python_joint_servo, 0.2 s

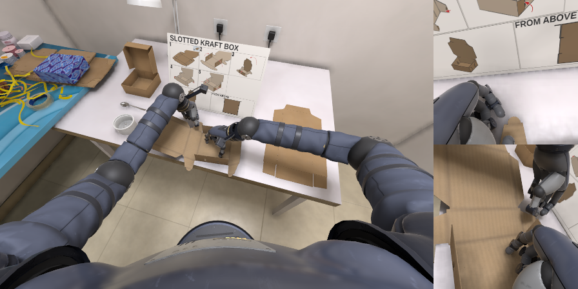R joints 50 35 -80 100 46 -43 38, 481 -22 730, -14 20 -97, 81 59 0, 48, tips 16 3 124, 15 89 126, 6 43 71, -10 41 63, -21 40 57. L joints 42 7 -36 68 29 -77 40, 612 38 741, -30 -28 -91, -94 -4 33, 15, tips 17 -26 106, 17 -68 107, 6 -44 75, -10 -40 66, -21 -39 60. Torso joints 648. Base. Head -5 58. Camera 116 -6 1345, 52 -4 -85, -8 -100 0
right.servo_j([0.872, 0.619, -1.401, 1.746, 0.807, -0.758, 0.657])
right.gripper.move(0.048)
right.move_thumb(0.016, 0.003, 0.124)
right.move_index(0.015, 0.089, 0.126)
right.move_middle(0.006, 0.043, 0.071)
right.move_ring(-0.010, 0.041, 0.063)
right.move_little(-0.021, 0.040, 0.057)
left.servo_j([0.727, 0.117, -0.632, 1.182, 0.498, -1.345, 0.702])
left.gripper.move(0.015)
left.move_thumb(0.017, -0.026, 0.106)
left.move_index(0.017, -0.068, 0.107)
left.move_middle(0.006, -0.044, 0.075)
left.move_ring(-0.010, -0.040, 0.066)
left.move_little(-0.021, -0.039, 0.060)
torso.move(0.648)
base.move(0.000, 0.000, 0.000)
head.move(-0.080, 1.018)

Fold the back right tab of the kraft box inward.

right.servo_j([0.864, 0.614, -1.409, 1.728, 0.807, -0.752, 0.649])
right.gripper.move(0.033)
right.move_thumb(0.015, 0.010, 0.124)
right.move_index(0.015, 0.084, 0.126)
right.move_middle(0.006, 0.043, 0.069)
right.move_ring(-0.010, 0.041, 0.060)
right.move_little(-0.021, 0.040, 0.055)
left.servo_j([0.730, 0.094, -0.635, 1.110, 0.463, -1.306, 0.734])
left.move_thumb(0.017, -0.025, 0.106)
left.move_ring(-0.010, -0.039, 0.066)
